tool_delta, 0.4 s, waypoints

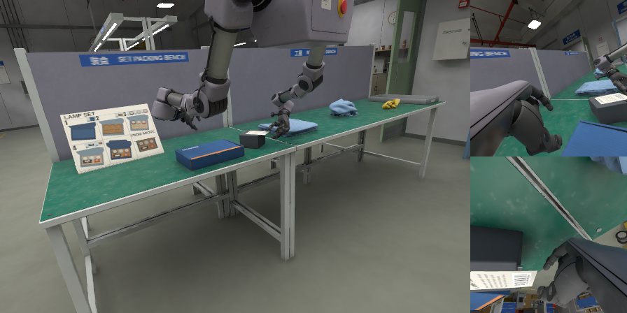R 180 332 1307, -69 7 -72, 36 90 -25, 17, tips 15 24 125, 22 69 126, 5 43 74, -11 40 66, -27 38 60. L -208 234 1197, 45 79 42, -8 50 -86, 29, tips 15 -16 124, 23 -76 125, 5 -44 74, -11 -40 66, -27 -37 60. Base. Camera 410, -2 33 94, 100 7 0

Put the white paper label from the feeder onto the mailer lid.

R520491518499500500487t501512498i499489498m500499500r500500500l500500499 L500500499499500499499t499500500i500500500m500500500r500500500l500500499 B500499500
